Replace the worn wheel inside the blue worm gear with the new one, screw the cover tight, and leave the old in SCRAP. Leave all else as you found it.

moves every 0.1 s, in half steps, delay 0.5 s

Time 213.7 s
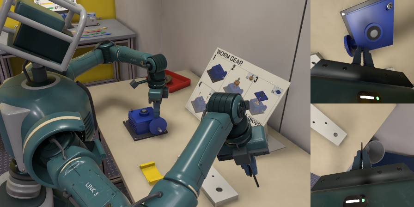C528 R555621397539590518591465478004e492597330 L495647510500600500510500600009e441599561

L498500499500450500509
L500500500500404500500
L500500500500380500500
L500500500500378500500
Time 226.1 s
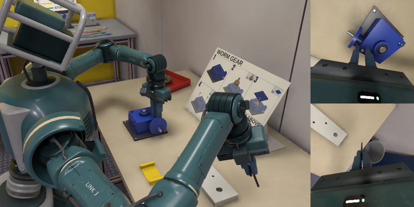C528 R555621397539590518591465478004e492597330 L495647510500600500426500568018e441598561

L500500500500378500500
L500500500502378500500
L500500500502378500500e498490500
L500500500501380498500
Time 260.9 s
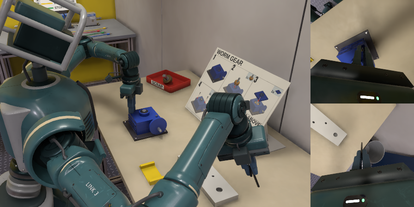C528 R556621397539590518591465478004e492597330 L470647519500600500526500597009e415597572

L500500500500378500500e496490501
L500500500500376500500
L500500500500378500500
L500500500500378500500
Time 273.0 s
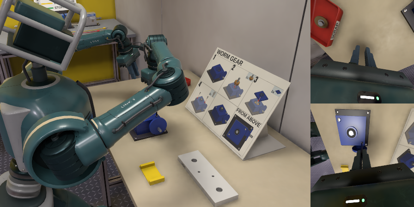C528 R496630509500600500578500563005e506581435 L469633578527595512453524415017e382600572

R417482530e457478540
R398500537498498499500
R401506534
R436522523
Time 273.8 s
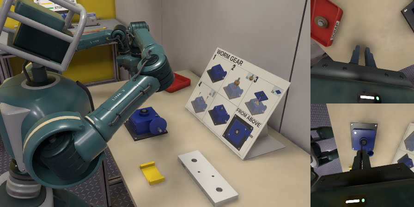C528 R478620516500600499577500564004e497574442 L469633578527595512453524415017e382600572

hold
hold
R495508505502472500500
R492514510502448501500
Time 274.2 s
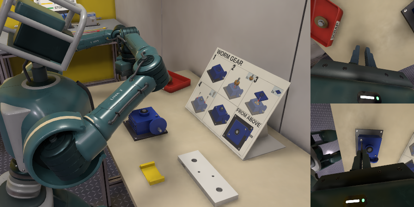C528 R472625518500600499577500564004e493576447 L469633578527595512453524415017e382600572

R494512510500460500500 L500500500
R499504504500486500500
R500504500
R501508498
R501510496
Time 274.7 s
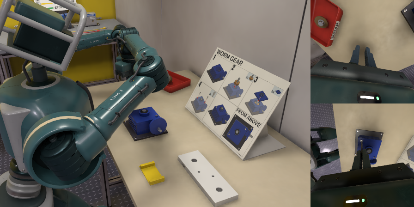C528 R471626518500600500568500573004e493577447 L469633578527595512453524415017e382600572

R501508498
R500508498
R500508500
R500506502
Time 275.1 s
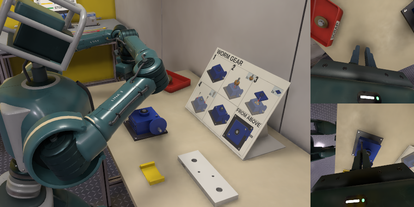C528 R471627519500600501559500581004e493579448 L469633578527595512453524415017e382600572

R499504502500502500500
R498504500500518500500
R496504501500536500500
R496504501500544500500
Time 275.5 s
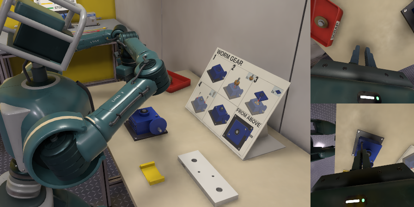C528 R471630519500600501559500581004e494579447 L469633578527595512453524415017e382600572

R496504501500548502500
R496504501500550502500
R496504501502550500500
R497504503502548500500
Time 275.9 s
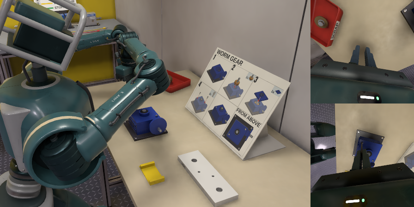C528 R471630519500600500566500575004e494579448 L469633578527595512453524415017e382600572

R497504503500546502500
R499504502500532502500
hold
hold
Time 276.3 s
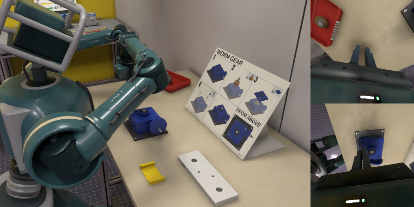C528 R470630518500600500587500550005e493578447 L469633577527595512453524415017e382600572

R501504504502480500500
R501504504502458500500 L500498494498500500507
R500504502500466500500 L507490455490510501500
R499504502500486500500 L514480412484520500500
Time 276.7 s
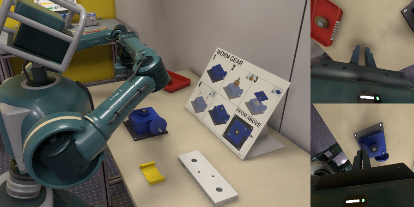C528 R470630518499600500596501528005e493577447 L469633577527595512453524415017e382600572

R498496500 L515476391479524499500
R498484500 L515476389477524498500
R500456498 L515474391476524496500
R505436488502496501500 L517472388476524496500e528484503
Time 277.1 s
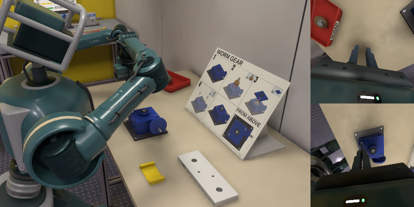C528 R470630519500600500591500541005e493578447 L469633577527596512453524415022e382600572

R516452467516470504500 L515474391478522495500e532482502
R525482444529442507500 L515476397480520495500e530486503
R533500426539426507500 L516476395478522493500e533484500
R536506416542422504500 L517472390477524491500e537486501
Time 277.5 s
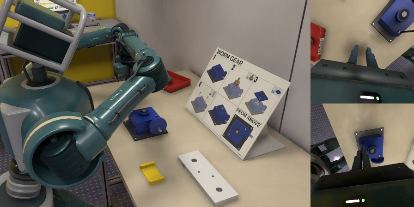C528 R470627519500600500589500546004e493577447 L472628553528595491438511422024e386598573

R537508412545424497500 L516470393479522489500e541490500
R537508412547424492500 L515472389477522489500e545490499
R537510412550426485500 L516476393476522488500e545492497
R537508412553428480500 L516480395478520487500e547492496
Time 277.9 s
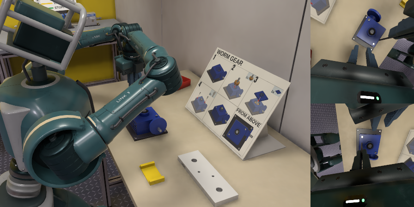C528 R474619510495599515572494569004e502574437 L476622530529592472426503432024e392595573

R537506412556432475500 L517494405478520485500
R537506412557436473500 L519512415478520485500
R526504440538458480500 L521532431483514490500
R511502477514484490500 L523546445
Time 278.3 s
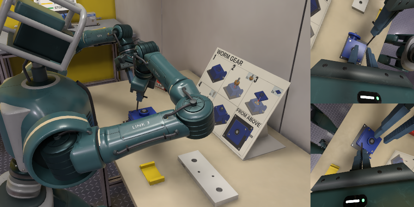C528 R481620494484591539531467589004e520587406 L478617510529585455417499444024e402592573

L514538467
hold
R502500500500500500500
L500500500
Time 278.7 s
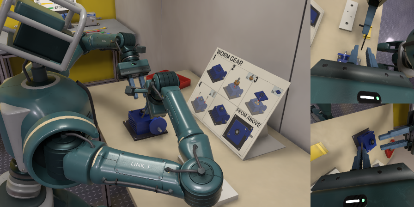C528 R489622475473573562480432571004e521606372 L482616489529573438410499457024e411592572

R500500502
hold
hold
hold
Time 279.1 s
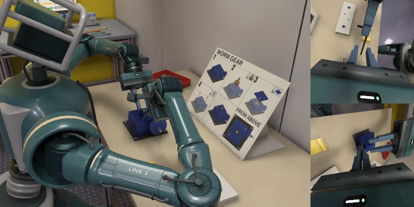C528 R490622472472571565472429565004e519609367 L485622481528571435408499460024e418595571

L501506489501502498500
L502514477503504495500
L505522472
L508524475
L508520482
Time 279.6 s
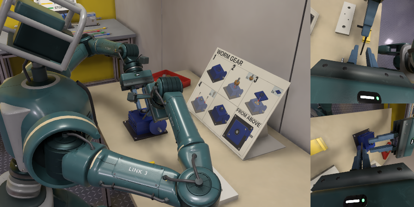C528 R490622472472571565472429565004e519609367 L485623481528571435409500460024e418595571

L505516486
L502508493
hold
hold
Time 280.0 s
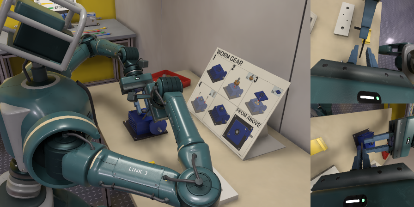C528 R490622472472571565472429565004e519609367 L485625478529571436408502461024e422595570

L500500500500500500476
hold
hold
hold
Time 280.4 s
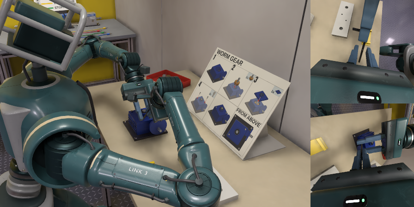C528 R490622472472571565472429565004e519609367 L487629474529571436408502461024e425595569

hold
hold
hold
hold
R500500500500500500518
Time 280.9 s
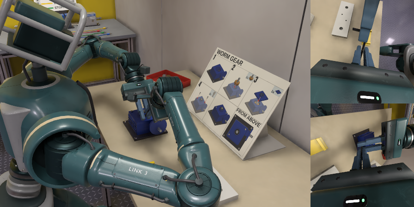C528 R490622472472571565472429565004e519609367 L487629474529571436408502461006e425595569

hold
hold
hold
hold
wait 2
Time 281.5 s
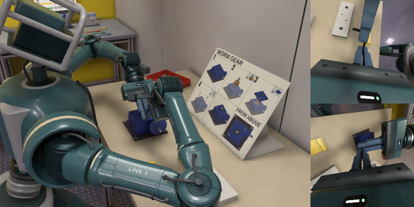C528 R490622472472571565472429565011e519609367 L487629474529571436408502461005e425595569

hold
R509476477
R520456456499504502500
R537460437484528510500e481464449
R554478428468554521500e476458448
R570494418463570524500e471466441
R584508410465574523500e466480441
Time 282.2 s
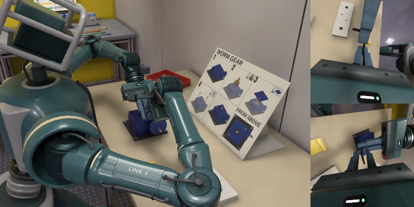C528 R490622472472571565472429565022e519609367 L487629474529571436408502461005e425595569

R590512407468576521500e462482440
R591512404473578517500e461488446 L500504494502500501500e507490496
R589512405479580514500e463498454 L501516465519500510500
R590512407482580511500e467500461 L505530433537498517500
